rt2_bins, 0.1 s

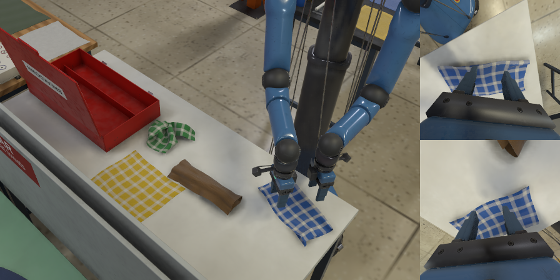R 543 -55 82, 4 1 -100, -85 -52 -4, 55. L 474 66 83, 4 1 -100, 86 51 4, 55. Base. Camera 1490 -24 1305, -66 -20 -72, -31 95 3

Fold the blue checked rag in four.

0 131 130 126 128 129 138 106 126 125 126 127 130 139 105 128 128 128
